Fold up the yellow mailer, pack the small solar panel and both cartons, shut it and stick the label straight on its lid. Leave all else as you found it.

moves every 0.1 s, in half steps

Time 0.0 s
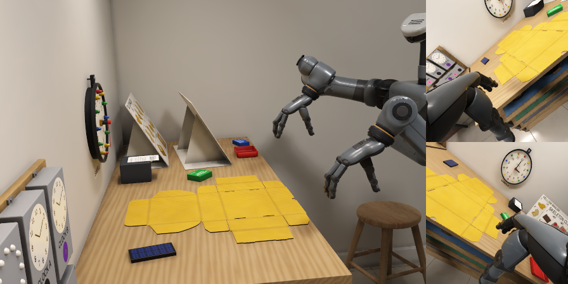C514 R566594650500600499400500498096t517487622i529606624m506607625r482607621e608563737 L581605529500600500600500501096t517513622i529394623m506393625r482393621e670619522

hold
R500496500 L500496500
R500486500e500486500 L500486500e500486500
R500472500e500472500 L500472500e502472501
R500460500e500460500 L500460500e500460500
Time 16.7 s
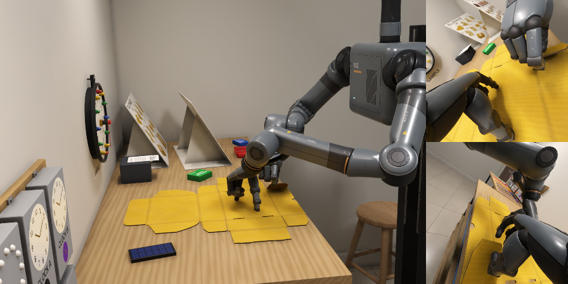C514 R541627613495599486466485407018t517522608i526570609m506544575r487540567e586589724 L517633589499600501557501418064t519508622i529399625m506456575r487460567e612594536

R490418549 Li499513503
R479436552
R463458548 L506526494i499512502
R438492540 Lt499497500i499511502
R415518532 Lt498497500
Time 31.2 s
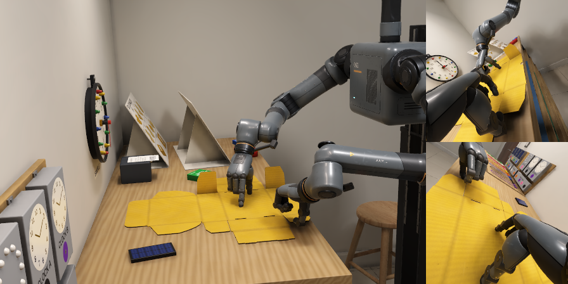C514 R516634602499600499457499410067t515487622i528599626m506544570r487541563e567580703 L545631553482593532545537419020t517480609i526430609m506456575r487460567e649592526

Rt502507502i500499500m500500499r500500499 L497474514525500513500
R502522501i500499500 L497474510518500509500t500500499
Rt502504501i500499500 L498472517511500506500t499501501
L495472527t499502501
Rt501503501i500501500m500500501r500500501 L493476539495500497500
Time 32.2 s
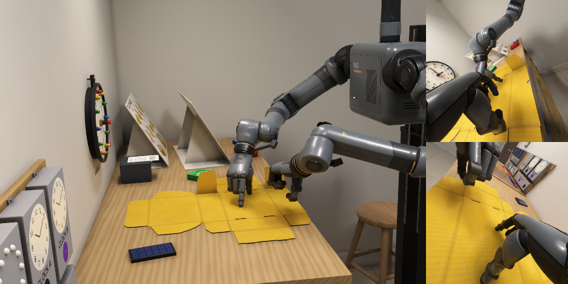C514 R516634602500600500457499410067t515489622i528600625m506544572r487541564e567580703 L544623573486596525547529416018t517477608i526430609m506456575r487460567e646591525

Rr500499501 L492538541478500486500
L493542539484500492500e476514515
Ri500502499m500500501 L496550534
L497552528
L497534514
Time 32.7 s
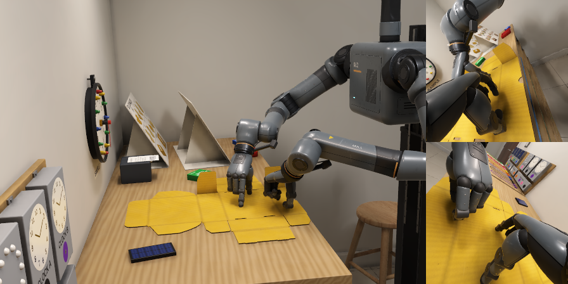C514 R516634602500600499457499410067t515488622i528599626m506544573r487540565e567580703 L543635583493599513548515414018t517477608i526430609m506456575r487460567e640594528

L496506503
L498468490
L500434475
Rr500500501 L505432460498504499500
L510450451496508498500
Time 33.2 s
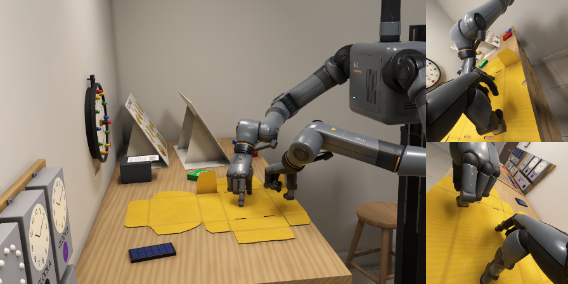C514 R516634602500600499457499410067t515488622i528599626m506544573r487540565e567580703 L544625579492599512547514413018t517477608i526430609m506456575r487460567e640591525

L519474451491516495500
L530494457488524493500
L532504461486528492500
L531510462486526492500t500497500i500503500
L519522476491518495500t500495500i500505500
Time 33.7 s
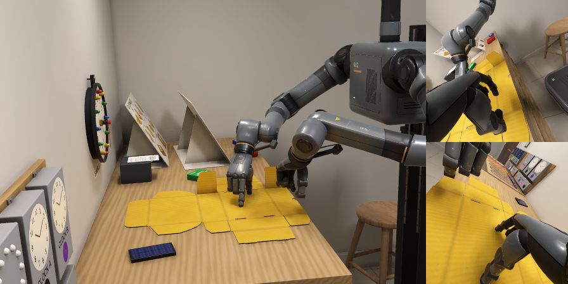C514 R516634602500600499457499410067t515488622i528599626m506544573r487540566e567580703 L552622567498600502529502404017t517477608i526431609m506456575r487460567e641583518

L509534491496508495500
L501526498t501496499i500504498m500500499r500500499
L498510499t500501500i500501500m500500499r500500501
L496502498500500500500t500501499i500502499r500500501
Lt500495498i499507498m500500498r500500498
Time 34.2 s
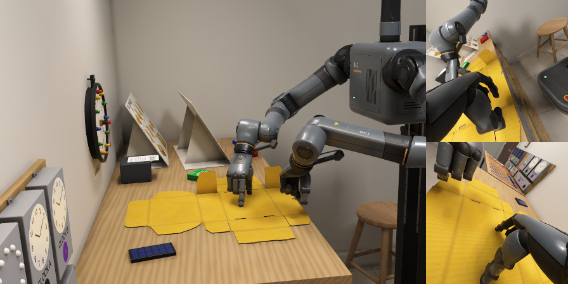C514 R516634602500600499457499410067t515488622i528599626m506544573r487540566e567580703 L554626566500600500525500403011t518473607i526436608m506456574r487460567e641583518

Lt500497500i500504500m500500501r500500499
Lt500497501i500503501m500500501
L498502499t500498501i500503501r500500501
Li500504501
Lt500497500i500504500
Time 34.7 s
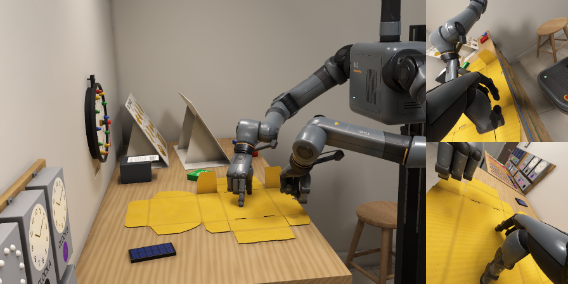C514 R516634602500600499457499410067t515488622i528599626m506544573r487540566e567580703 L554626566500600500525500403002t518468607i525443609m506456575r487460566e641583518

Lt500496500i500505500
Lt500496500i500505500
Lt500496500i500504500
Lt500496500
Lt500496500
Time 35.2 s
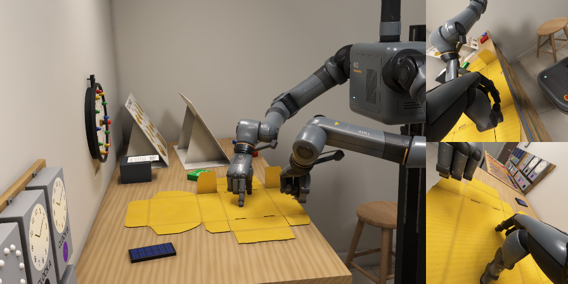C514 R516634602500600499457499410067t515488622i528599626m506544573r487540566e567580703 L554626566500600500525500403000t518463608i524449609m506456575r487460566e642583518

Lt500496500
Lt500499499i500501499
Lt501496498i500505498m500500497r500500497
Lt500498499i500503499
Li500502499
R504526502 L496498498t500503500i500496500
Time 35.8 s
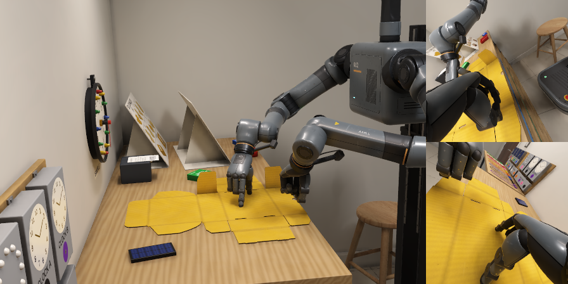C514 R516634602500600499457499410067t515488622i528599626m506544573r487540566e567580703 L554626566500600500525500403000t517461608i524450609m506456572r487460564e642583518

R504530502 L496494498t500512501i501486501m500500502r500500502
L496494495t500517501i502480500m500500503r500500503
L495498493t500503500i501495500
L490502481504492500500t500499499i500500499
L486504470508486502500t500502499i500498500
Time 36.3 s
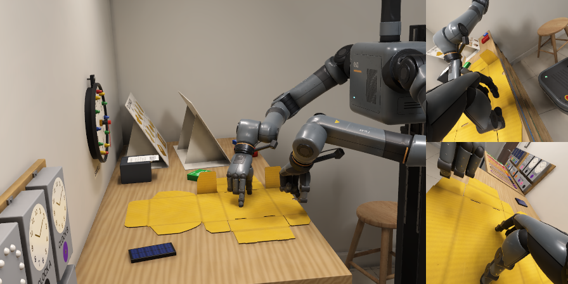C514 R516634602499600499457499410067t515488622i528599626m506544573r487540566e567580703 L553625565499600501527501404008t517471608i525437609m506456575r487460566e642583518

L485508465509482505500t500506500i501493500
L482510461509482505500t500506500
R503530504 L482510461510482503500
L481510463510482503500
L483514464510482503500
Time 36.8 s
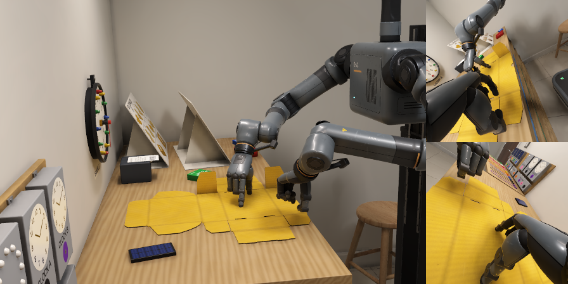C514 R516634602499600499457499410067t515488622i528599626m506544573r487540566e567580703 L549627555495599509543511410018t517477608i526430609m506456575r487460567e647584519

L486518467507484504500
L489528478504490502500
L493540487502496501500
L494546494
L495546497
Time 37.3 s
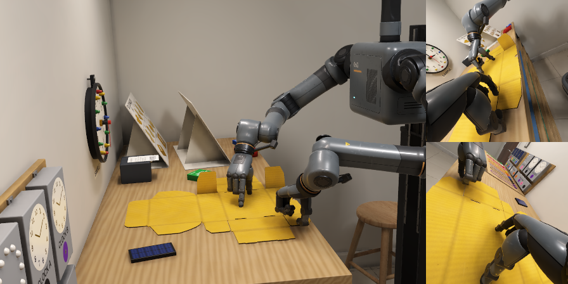C514 R516634602499600499457499410067t515488622i528599626m506544573r487540566e567580703 L547635550492599513550515415018t517477608i526430609m506456575r487460567e648587522

L495530497
hold
L498514499501500498500
hold
L497512501t499501502
L497510505t499502503
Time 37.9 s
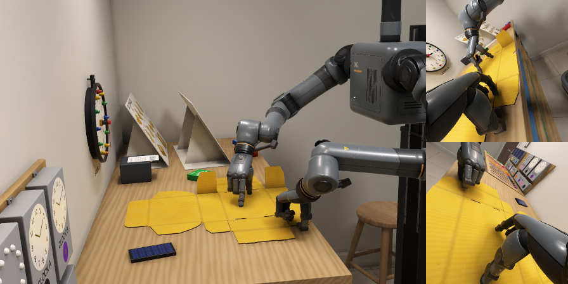C514 R516634602499600499457499410067t515488622i528599626m506544573r487540566e567580702 L547637550492599512550514415017t517476606i526430609m506456575r487460567e648587522

L497506510
L494506515
L495508518
L496508512
L496506507t501500501
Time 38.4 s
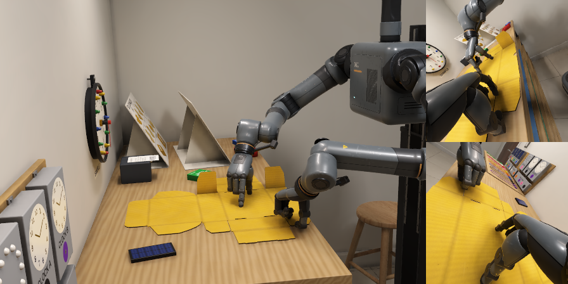C514 R516634602499600499457499410067t515488622i528599626m506544573r487540566e567580703 L547636553492599512550514415019t516479608i526430609m506456575r487460567e648588522

L497498505508500502500t502499501
L497488505515500506500t502498500
L500480504523500512500t503497499
L499476506528500515500t503495498
L500476509530500516500
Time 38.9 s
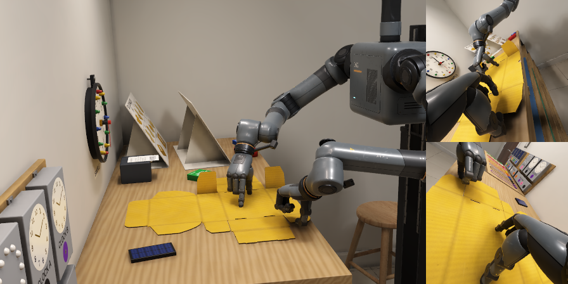C514 R516634602499600499457499410067t515488621i528599626m506544573r487540566e567580703 L547632553484595526548530418022t515481610i526430609m506456575r487460567e651590524

L498474512530500516500t504493497
L498474517525500513500t504492497
L495476522519500510500t504492497
L493476530513502505500t504492498
L493478539
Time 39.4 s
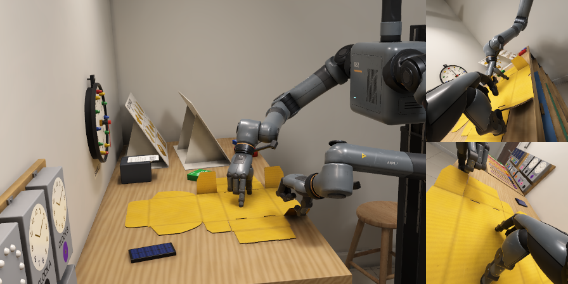C514 R516634602499600499457499410068t515487621i528599626m506544573r487540566e567580703 L547623557474586543544551426017t518477605i526430609m506456575r487460567e653593528

L492482550497500496500t503495500
L491488559487500491500t502498502
L490502562480500487500t501502504
L489516560474500484500t500505505
L488526553471498482500t499506505
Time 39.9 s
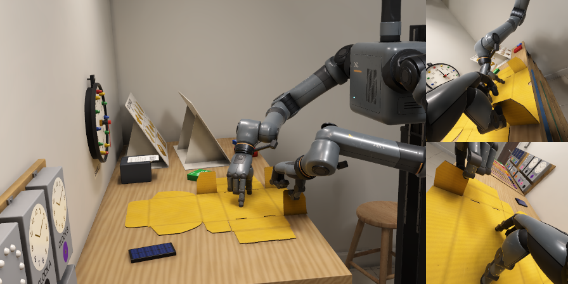C514 R516634602499600499457499410067t515488621i528599626m506544573r487540566e567580703 L545621571482594530547535419013t520473606i526430609m506456575r487460567e649590525

L489532546473498483500t498505503
L491536543479500489500t498504502
L492542541484500492500
L493550535
L494552528t499501500
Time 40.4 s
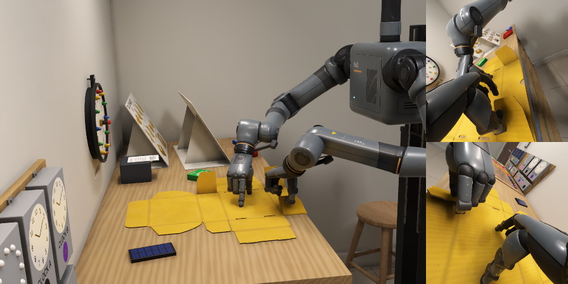C514 R516634602499600499457499410067t515488621i528599626m506544573r487540566e567580703 L544631583492599512550515415019t518478609i526430609m506456575r487460567e641591525

L496536516500500500500t499500499
L497512501
L498478490
L499442477t501500501e504486484
L503432461500502500500
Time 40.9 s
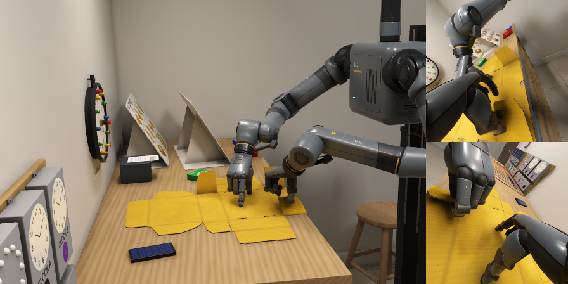C514 R516634602499600499457499410068t515488621i528599626m506544573r487540566e567580703 L544628582492599512550514415019t517478608i526430609m506456575r487460567e641591525

L511448449496508498500
L522476450491516495500
L530496457488524493500
L532504461487528491500
L530510464487526491500t500497500i500503500
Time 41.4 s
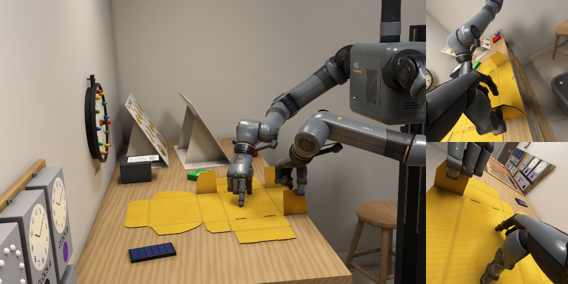C514 R516634602499600499457499410067t515488621i528599626m506544573r487540566e567580703 L552621570497600504535505407018t517478608i526430609m506456575r487460567e642583518

L519524476491518495500t500495500i499505500
L507534490495510497500
L499526497i500503500
R502530501 L498518499t500498500i499504500
Li499505500
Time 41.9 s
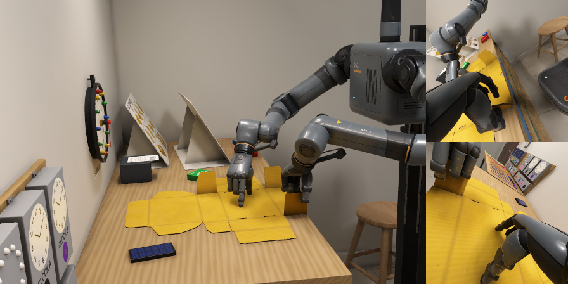C514 R516634602499600499457499410067t515488621i528599626m506544573r487540566e567580703 L555626567500600499527500404010t517473608i526436609m506456575r487460566e642582517

Lt500501500i499505500
Lt500502499i499505500
Li499505500
Li499505500
Li499505500
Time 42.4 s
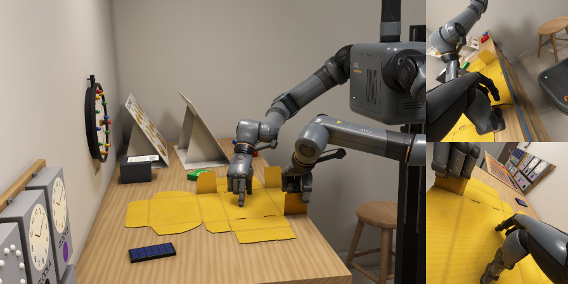C514 R516634602499600499457499410068t515488621i528599626m506544573r487540566e567580703 L555626567500600499527500404008t517474607i525444609m506456575r487460567e642582517

Li499505499
Lt501494499i500505497m500500499r500500499
Lt500498500i500502500m500500501r500500501
Lt500498501m500500501r500500501
Lt501492497i500506496m500500499r500500499
